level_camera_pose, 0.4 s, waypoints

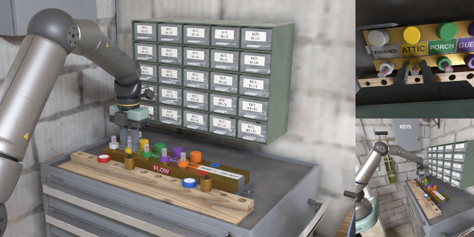R -140 442 1214, 0 100 0, 82 0 -57, 27. Camera 493, 0 28 96, 100 0 0
R465610553500600500582500443027

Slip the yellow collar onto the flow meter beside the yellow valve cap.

R465610554500600500582500443042
